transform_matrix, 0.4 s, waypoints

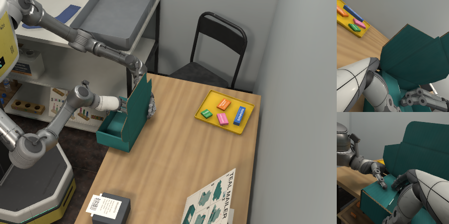R 584 87 834, 15 40 -91, 96 15 22, 81, tips 11 2 134, 25 99 136, 7 100 136, -11 101 131. L 667 119 835, -23 -95 -20, -96 18 23, 103, tips 9 6 133, 25 -115 134, 7 -111 135, -11 -112 131. Base. Camera 1024 -1110 2137, -12 69 -72, 97 22 5
right matrix: -0.222 0.963 0.151 0.584 0.906 0.147 0.396 0.087 0.359 0.225 -0.906 0.834; gripper: 0.081; thumb: 0.011 0.002 0.134; index: 0.025 0.099 0.136; middle: 0.007 0.100 0.136; ring: -0.011 0.101 0.131
left matrix: 0.178 -0.958 -0.227 0.667 -0.244 0.180 -0.953 0.119 0.953 0.225 -0.201 0.835; gripper: 0.103; thumb: 0.009 0.006 0.133; index: 0.025 -0.115 0.134; middle: 0.007 -0.111 0.135; ring: -0.011 -0.112 0.131
base: 0.000 0.000 0.000

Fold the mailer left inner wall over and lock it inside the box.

right matrix: -0.209 0.968 -0.140 0.584 0.901 0.247 0.356 0.090 0.379 -0.052 -0.924 0.821; thumb: 0.011 0.002 0.133; index: 0.025 0.100 0.136; middle: 0.006 0.100 0.136
left matrix: 0.177 -0.958 -0.226 0.667 -0.243 0.180 -0.953 0.119 0.954 0.224 -0.201 0.835; gripper: 0.104; thumb: 0.009 0.008 0.134; index: 0.025 -0.119 0.132; middle: 0.007 -0.111 0.136
